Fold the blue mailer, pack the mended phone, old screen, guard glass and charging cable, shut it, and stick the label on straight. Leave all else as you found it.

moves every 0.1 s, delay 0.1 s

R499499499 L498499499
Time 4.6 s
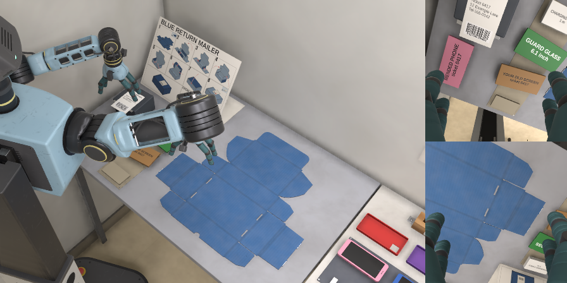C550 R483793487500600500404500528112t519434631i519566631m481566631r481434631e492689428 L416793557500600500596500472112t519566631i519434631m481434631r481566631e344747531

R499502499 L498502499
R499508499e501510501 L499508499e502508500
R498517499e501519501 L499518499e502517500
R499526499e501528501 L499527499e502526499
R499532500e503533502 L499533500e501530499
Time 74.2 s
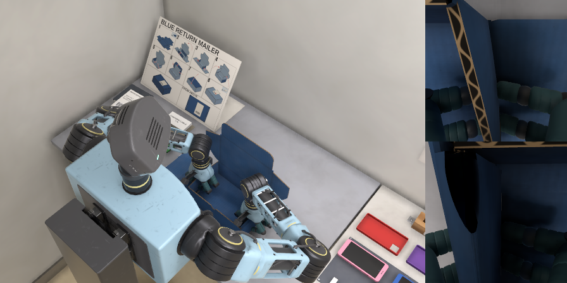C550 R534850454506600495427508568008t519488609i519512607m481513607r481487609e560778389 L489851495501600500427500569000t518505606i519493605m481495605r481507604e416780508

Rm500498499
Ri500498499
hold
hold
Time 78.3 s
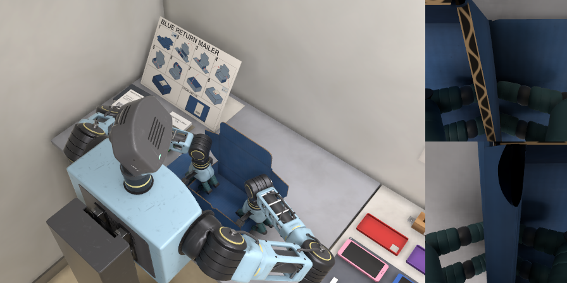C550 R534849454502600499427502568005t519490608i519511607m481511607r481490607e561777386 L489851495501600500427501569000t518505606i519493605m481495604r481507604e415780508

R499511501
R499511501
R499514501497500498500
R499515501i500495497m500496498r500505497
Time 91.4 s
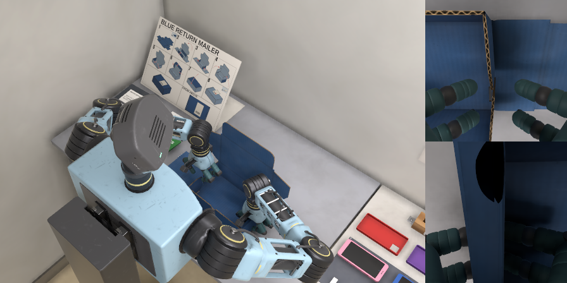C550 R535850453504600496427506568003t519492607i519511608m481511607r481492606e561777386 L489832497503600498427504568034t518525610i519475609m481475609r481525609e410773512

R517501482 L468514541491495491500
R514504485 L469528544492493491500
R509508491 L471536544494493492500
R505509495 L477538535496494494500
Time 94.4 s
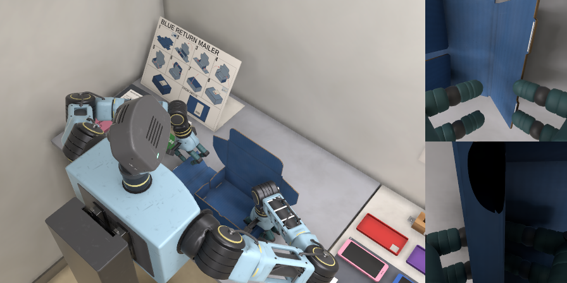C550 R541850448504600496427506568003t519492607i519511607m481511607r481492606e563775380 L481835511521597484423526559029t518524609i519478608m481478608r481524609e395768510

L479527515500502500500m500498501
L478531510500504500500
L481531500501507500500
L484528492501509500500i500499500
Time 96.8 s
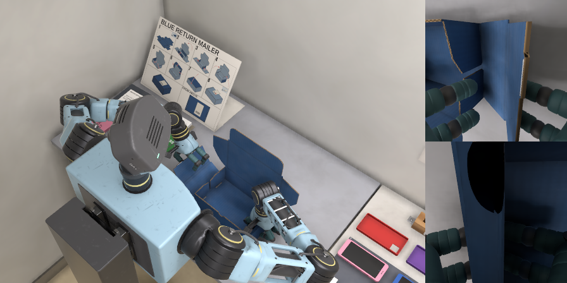C550 R541850448504600496427506568003t519492607i519511607m481511607r481492606e563775380 L486828498534589468435546560034t518525609i519475609m481475609r481526610e392768510

L527476475492501492500
L527480475491500490500
L527482475489500488500
L526486475487500486500
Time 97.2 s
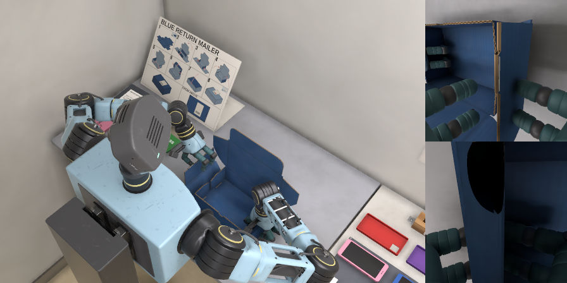C550 R541850448504600496427506568003t519492607i519511607m481511607r481492606e563775380 L494820491542582461440557556034t518525609i519475609m481475609r481525610e396770510

L525489476485500484500
L522493479483500482500
L518496485483500482500r500499500
L508505493484500483500
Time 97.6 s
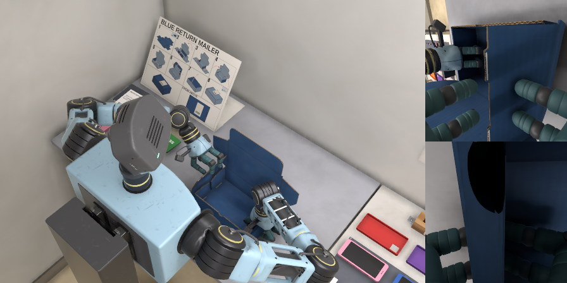C550 R541850448504600496427506568003t519492607i519511607m481511607r481492606e563775381 L502816483555566448452575545034t518525609i519475609m481475609r481525609e396775507

L499514502487500486500
L491523509495499494500
L488527512504499503500r500501501
L489526511511499512500
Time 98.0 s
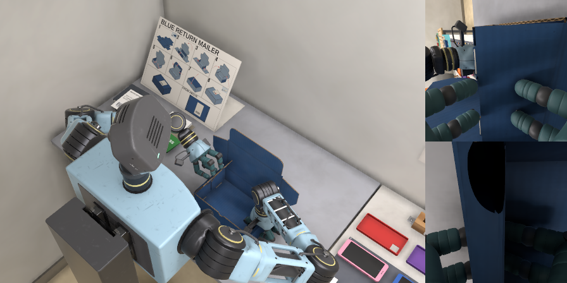C550 R541850448504600496427506568003t519492607i519511607m481511607r481492606e563775381 L502819484562551441463586535034t518525609i519474610m481474610r481523608e393778504

L492528508515500517500r500503503
L500525502515500517500r500503502
L504522497515500516500r500501500
L505519496516500516500
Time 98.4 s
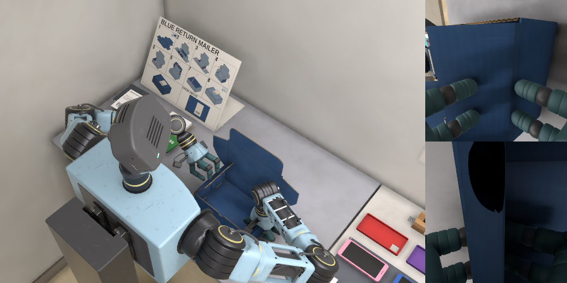C550 R541850448504600496427506568003t519492607i519511607m481511607r481492606e563775381 L499828486553569450450573547034t518525609i519475609m481475609r481525610e396777506

L503517497517500518500
L502515499518500519500
L501514500518500519500
L501514501518500519500
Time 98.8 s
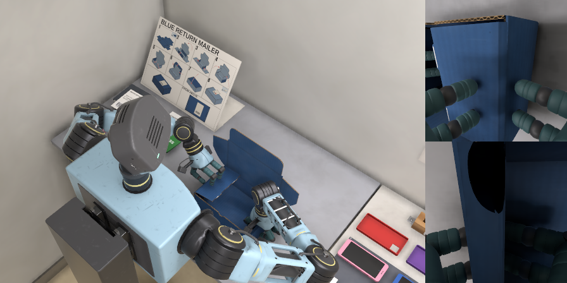C550 R541850448504600496427506568003t519492607i519511607m481511607r481492606e563775381 L499834486538585464438553558034t518525609i519475609m481475609r481525609e404777508

L501514500518500519500e535501504
L501516500518500519500
L501519500518500519500i500500501
L501523501518500519500
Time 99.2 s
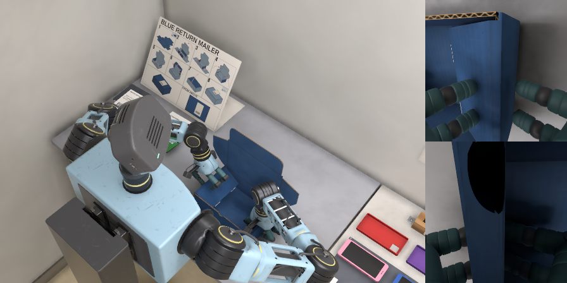C550 R541850448504600496427506568003t519492607i519511607m481511607r481492606e563775381 L499839486519596481430527566033t518525609i519475609m481475609r481525609e415778509

L500524501518500518500i500499501
L500518501513500514500m500500501
L500510500
Li500500501
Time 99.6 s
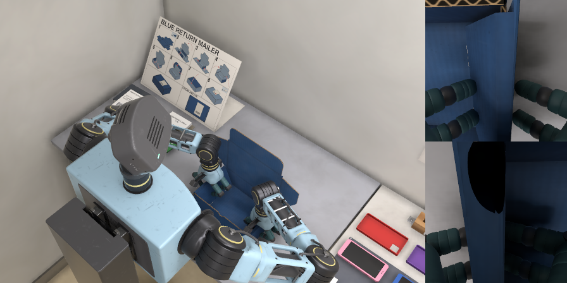C550 R541850448504600496427506568003t519492607i519511607m481511607r481492606e563775381 L498845487501600498427502568034t518525609i519475609m481475610r481525609e425780507

hold
hold
L500503501501500501500t500495500r500495500
L499506502502500501500
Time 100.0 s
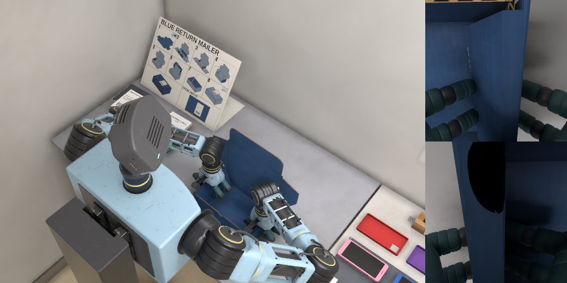C550 R541850448504600496427506568003t519492607i519511607m481511607r481492606e563775381 L498846487499600500427500568033t518524609i519475610m481475610r481524609e426780507

L498508503502500502500t500495500r500495500
L497508503502500502500t500495500r500495500
L498506502t500495500r500495500
Lt500495500r500495500
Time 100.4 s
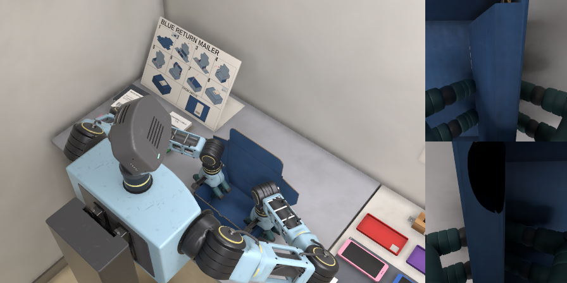C550 R541850448504600496427506568003t519492607i519511607m481511607r481492606e563775381 L497848488498600502427497569027t518517609i519474610m481475610r481518609e426780506

L499504501501500501500t500495500r500495500
Lt500495500r500495500
Lt500500499i500501500r500499500
Lt500499498i500504498m500504498r500498497
L499505501t500498497i500507497m500507497r500495496
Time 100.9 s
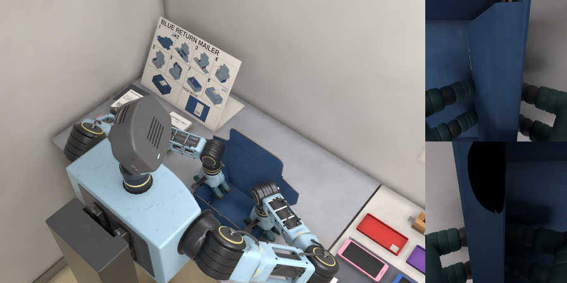C550 R541850448504600496427506568003t519492607i519511607m481511607r481492606e563775381 L497848488497600502427497568023t518514609i519475609m481475610r481514610e426780506

L499507501501500501500t500496497i500508496m500508496r500494495
L498510502i500507497m500507497r500494496
L498512502501500502500m500506498
L498515502501500502500t500497499i500506499
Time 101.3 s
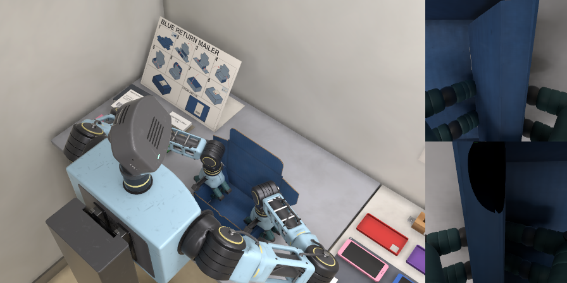C550 R541850448504600496427506568003t519492607i519511607m481511607r481492606e563775381 L498849488497600503427496568021t518513608i519476608m481476608r481514608e427780506

L498517502t500497499i500506499
L498519502501500502500
L498519502
hold
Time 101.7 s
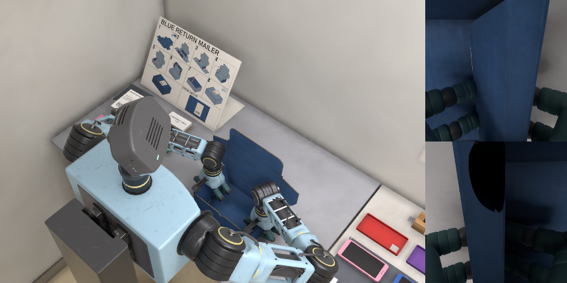C550 R541850448504600496427506568003t519492607i519511607m481511607r481492606e563775381 L498849488497600503427496568021t518514607i519478606m481477606r481515607e427781506

L497519503
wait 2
L497518503
hold
L497517503t500494498i500506499m500506499r500492497
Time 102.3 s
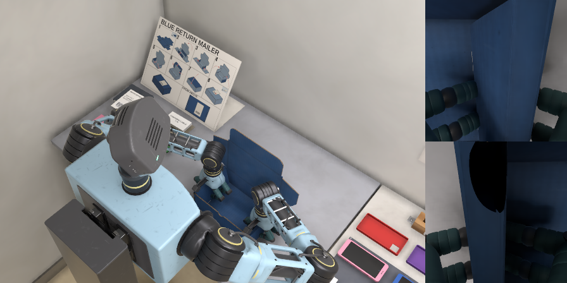C550 R541850448504600496427506568003t519492607i519511607m481511607r481492606e563775381 L498849487497600503427496568020t518514607i519478606m481478606r481515606e427781505

L497513503t500491495i500512495m500512495r500486492
L497508503501500501500t500488492i500517491m500517491r500482488
L498501502500500500500
L500496500t500492495i500513495m500513495r500487492
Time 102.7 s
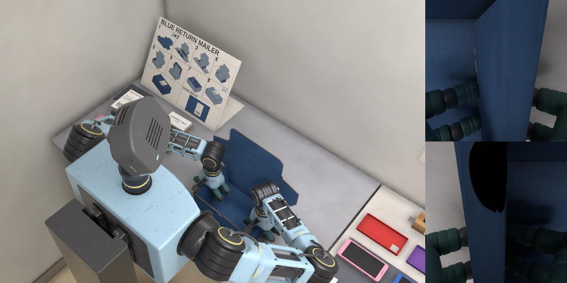C550 R541850448504600496427506568003t519492607i519511607m481511607r481492606e563775381 L497850488496600503427495568009t518509605i519484603m481484603r481509603e427781506

L502494498499501499500t500492496i500509496m500509496r500488494
L502494498t500493497i500507496m500507496r500489495
Lt500494498i500506497m500506497r500490496
Lt500496498i500505497m500505497r500492496
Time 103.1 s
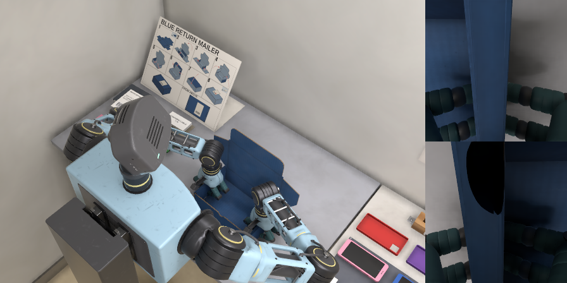C550 R541850448504600497427505568003t519492607i519511607m481511607r481492606e563775380 L496849489497600503427496568004t518506605i519486605m481487605r481506605e426780506

Lt500498499i500504498m500503498r500494497
Lt500499500i500502499m500501499r500496498
Lt500501500i500500499m500499499r500498499
Lt500501500i500499500m500498500r500499500
Lt500501500i500498500m500498500r500500501
Li500499500r500499500
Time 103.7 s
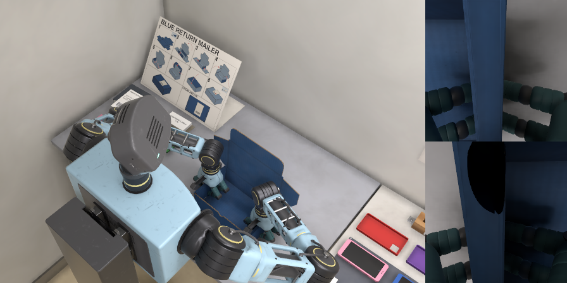C550 R541850448504600496427505568003t519492607i519511607m481511607r481492606e563775380 L496848489497600502427496568008t519508607i519484606m481484606r481507607e426780506

Lt500499500i500501499m500501500r500497498
Lt500498498i500503498m500502499r500495495
Lt500497498m500503499r500494495
L503500498t500496498i500504499m500504499r500493495
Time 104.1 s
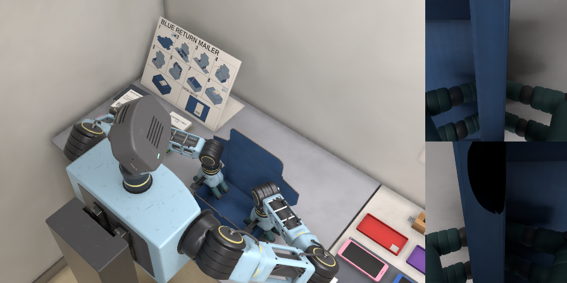C550 R541850448504600496427506568003t519492607i519511607m481511607r481492606e563775380 L496848489497600502427496568008t519508607i519484606m481484606r481508607e426780506

L503500497
L504500496
L504500496r500493495
L504501496t500497498
L504502496r500493494
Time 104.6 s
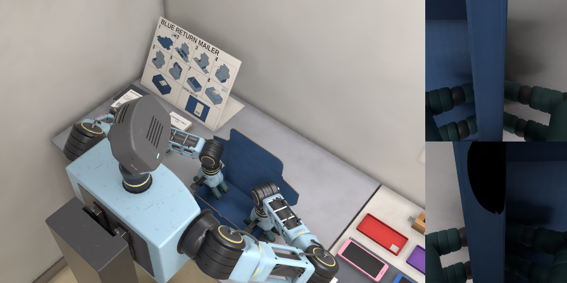C550 R541850448504600496427506568003t519492607i519511607m481511607r481492606e563775380 L496849489497600502427496568005t519507607i519485606m481486606r481507607e426780506

L504505496501500501500i500502500m500501500
L504507496
L504510496
L504513496501501502500t500497499i500503499m500502499r500495498
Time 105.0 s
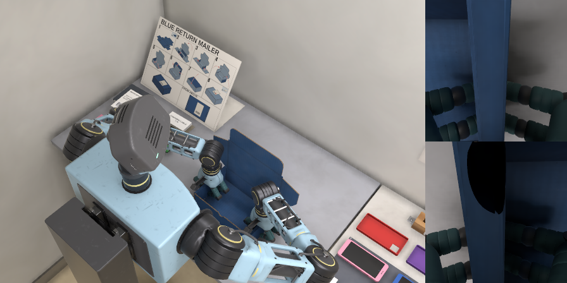C550 R541850448504600496427506568003t519492607i519511607m481511607r481492606e563775380 L496849489497600503427496568005t518506606i519486606m481486606r481506605e426781506

L504514496
L504514496
L504514496501500501500
hold
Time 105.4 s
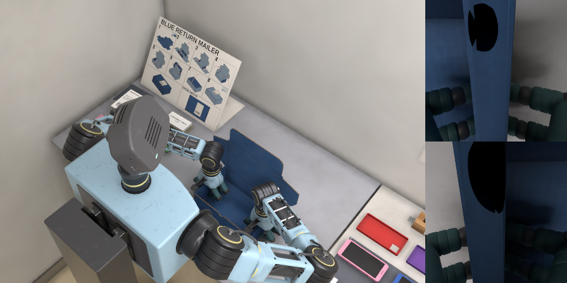C550 R541850448504600496427506568003t519492607i519511607m481511607r481492606e563775380 L496850489497600504427495568004t518506605i519486605m481486605r481507604e427781505

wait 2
Lt500498501i500501501m500501501r500496501
Lt500499501i500500501m500500501r500497502
Li500499502m500499502r500498503
Lt500499501i500498502m500498502
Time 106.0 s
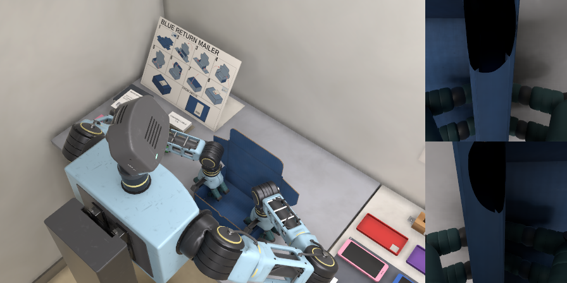C550 R541850448504600496427506568003t519492607i519511607m481511607r481492606e563775380 L497850489497600504427495568005t518507606i519486605m481486605r481507605e427781505

Lm500498502r500498502
Lt500499501r500498501
Li500499501m500498501
Lt500499501r500498500
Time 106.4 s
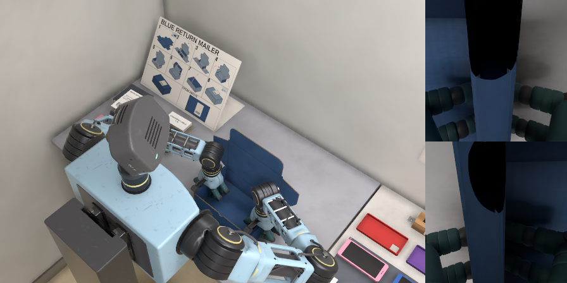C550 R541850448504600496427506568003t519492607i519511607m481511607r481492606e563775380 L497851489497600504427495568007t518507607i519484607m481484607r481508607e427781505

hold
L503512496i500499500
Lt500499500r500498500
hold
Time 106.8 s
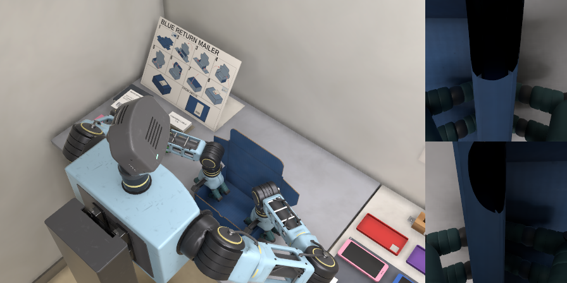C550 R541850447504600496427506568003t519492607i519511607m481511607r481492606e563775380 L497851488497600504427495568008t518508608i519483608m481483607r481508607e427781505

L502510497r500499500
L503506497500501501500t500499500i500501500r500500499
L503503497499501500500t500502500i500498500m500498500r500502500
L503499496498500499500t500505500i500496500m500495500r500504500
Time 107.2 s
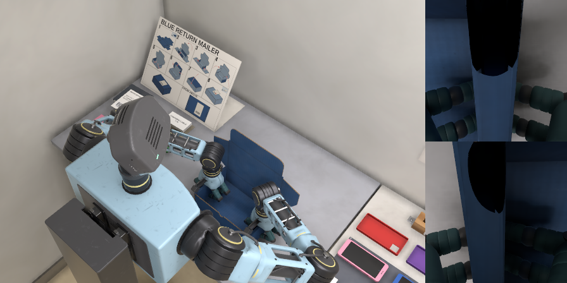C550 R541850447504600496427506568003t519492607i519511607m481511607r481492606e563775380 L497851488497600503427496568009t518509609i519483608m481482608r481509608e427781505

L504495496498500498500t500515500i500491503m500492503r500513500
L504490496498500498500t500520501i500490505m500489506r500519502
L504483497t500515502i500494503m500494503r500518502
L505476497499500499500t500506502m500498501r500508502
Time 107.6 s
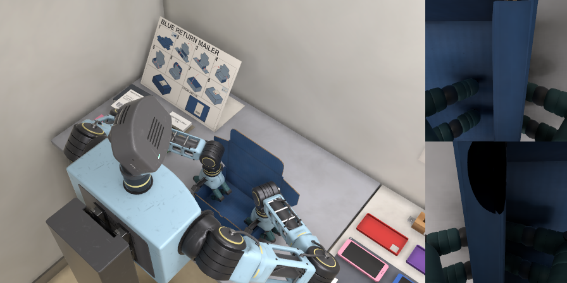C550 R541850447504600496427506568003t519492607i519511607m481511607r481492606e563775380 L498848487499600501427499568035t518525610i519474611m481473612r481525609e426781506

L505477496t500501501
Lr500501501
L502493498
hold
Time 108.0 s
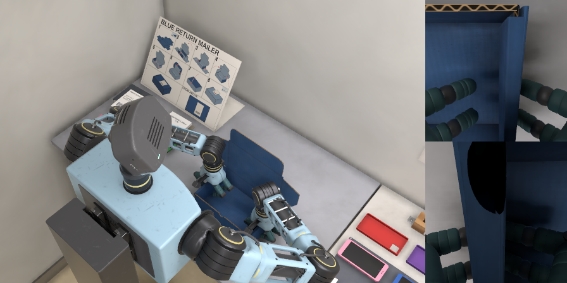C550 R541850447504600496427506568003t519492607i519511607m481511607r481492606e563775380 L499842486500600500427500568037t518526611i519474611m481474611r481526611e426779507

hold
hold
R500508500t500508495i500488491m500488491r500511492 L500495501
R500507500t500503498i500496497m500496497r500504497 L499487501
R500505500t500499500i500501500m500501500r500499500 L497473503500499500500
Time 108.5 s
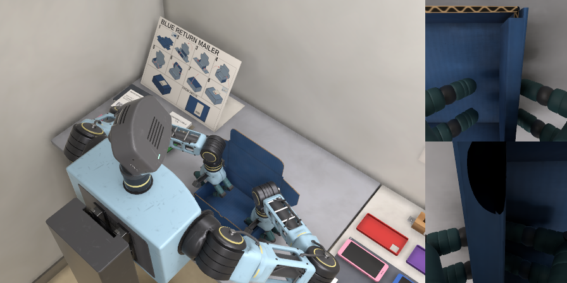C550 R541850447504600496427506568003t519492607i519511607m481511607r481492606e563775380 L499841486500600500427500568037t518526611i519474611m481474611r481526611e426779507

R500502500t500497500i500503500m500503500r500497500 L492463504e493485511
R500498500500500500500t500495500i500505500m500505500r500495500 L478461508
R500493499t500485501i500514501m500514502r500485502 L463464513500499500500
R499482499501500501500t500485502i500514502m500514502r500485502 L446471518
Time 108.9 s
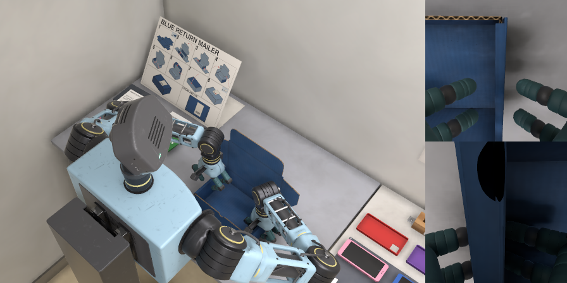C550 R541850447504600496427506568011t519487607i519515608m481515608r481488607e564775380 L496830488500600500426500568037t518526611i519474611m481474611r481526611e421774511

R498469499501500501500t500490502i500509501m500508501r500489502 L434477522
R498456499502499502500i500503500e510481494 L428484525
R498448499502497503500 L426489528
R499446498502491503500 L427494532
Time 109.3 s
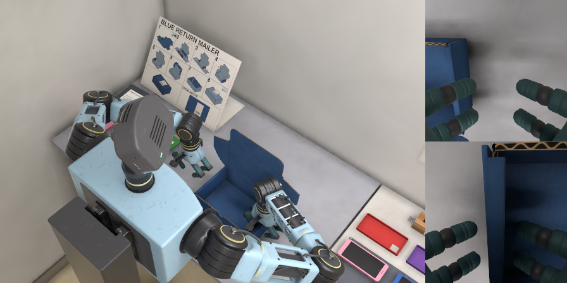C550 R541840447503600498426503567034t519475609i519525609m481525609r481475609e566770377 L476823495501600500426501567037t518526611i519474611m481474611r481526611e398765513

R499448497502484502500 L428498536500499502500
R499452496502474501500 L429501538
R498455495502467501500i500500501 L430502539
R497457495502462501500 L430502539
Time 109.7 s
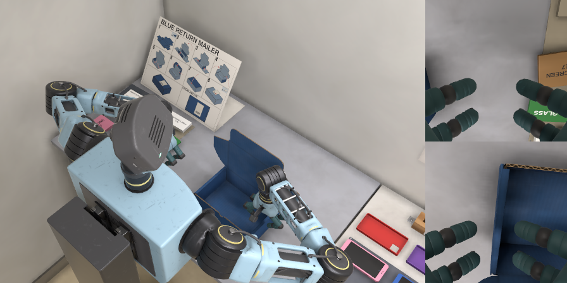C550 R541823446501600501415500552034t519475609i519525609m481525609r481475609e569763375 L453822506500600500426500567037t518526611i519474611m481474611r481526611e375750506

R497458494503460500500 L430502540
R497458494503460500500 L430502540500499501500
R497459494503460500500 L431502539
R497459494502460500500 L431502540e479470472
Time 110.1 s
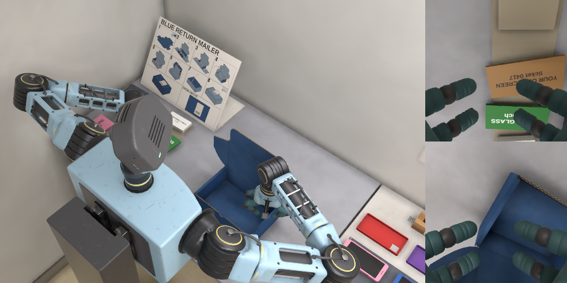C550 R540810445499600505401499511034t519475609i519525610m481525609r481475609e571757372 L431823519500600499425500567037t518526611i519474611m481474611r481526611e364735496

R498460495502460500500 L430502540
R501460497502461500500 L430502540501499500500
R507461500502463500500 L430502539
R519465509502466500500 L431502539
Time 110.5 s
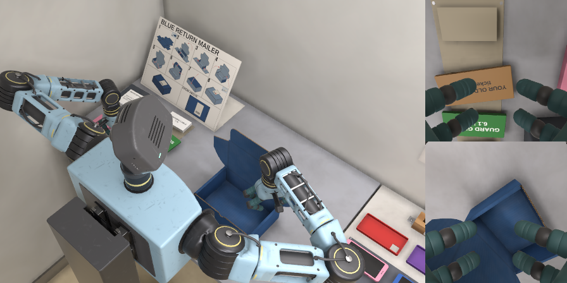C550 R539796444497600507405499467034t519475609i519525610m481525609r481475609e572752371 L408824533500600499425501566037t518526611i519474611m481474611r481526611e359728489

R532468519502469500500 L432502539
R542472527502472500500e502487516 L435502537
R547475530502476501500 L441501533
R541481526501481501500 L455501525501499501500
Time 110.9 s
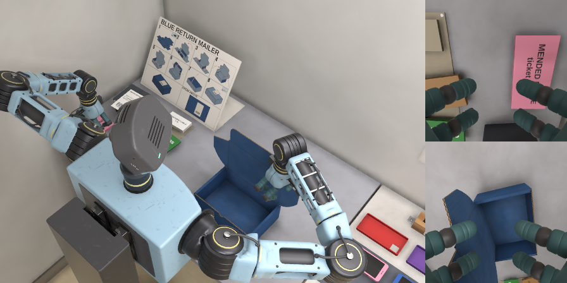C550 R549786450494600507422500437034t519475609i519525610m481525609r481475609e573748375 L387825545501600499425501566037t518526611i519474611m481474611r481526611e359728488

R531487519501487500500 L469500516
R518492510501492499500 L484500507
hold
hold
